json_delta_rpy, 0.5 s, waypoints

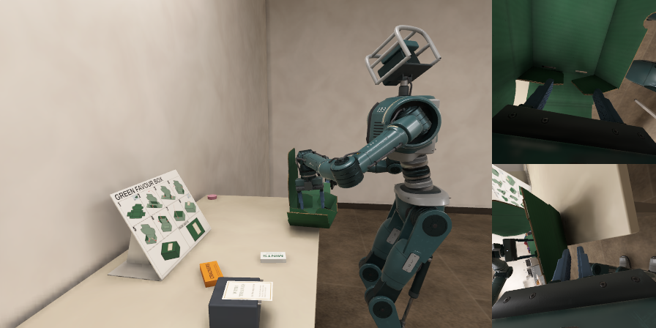R 345 -267 840, 37 75 -54, -1 -58 -82, 14. L 391 127 877, -12 2 -99, -99 8 12, 76. Base. Camera 345 1390 1266, 25 -96 -16, -97 -25 -4

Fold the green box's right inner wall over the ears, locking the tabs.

{"right": {"position": {"x": 0.1, "y": 0.1, "z": -0.1}}, "left": {"position": {"x": 12.8, "y": -2.5, "z": -19.1}, "rotation": {"roll": -0.4, "pitch": -7.3, "yaw": 2.0}, "grip": 0.43}, "base": {"forward": -0.1, "left": 0.0, "turn_left": 0.0}}
